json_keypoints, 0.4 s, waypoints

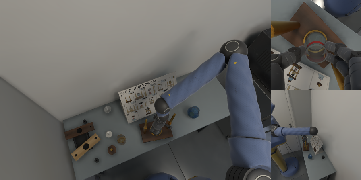R 512 -217 132, 0 0 -100, -29 96 0, 42, tips 0 -33 176, 15 30 177, -15 33 178. Base. Camera 322 87 1342, 39 -25 -89, -56 -83 -1
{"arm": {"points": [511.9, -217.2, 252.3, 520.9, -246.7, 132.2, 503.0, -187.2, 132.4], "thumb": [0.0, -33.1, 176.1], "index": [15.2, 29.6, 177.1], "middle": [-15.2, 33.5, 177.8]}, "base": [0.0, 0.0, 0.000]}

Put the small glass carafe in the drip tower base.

{"arm": {"points": [512.3, -217.5, 246.5, 519.3, -239.9, 126.5, 505.6, -194.4, 126.6], "thumb": [0.0, -22.2, 173.2], "index": [15.2, 25.6, 176.1], "middle": [-15.2, 22.6, 175.0]}, "base": [0.0, 0.2, 0.000]}
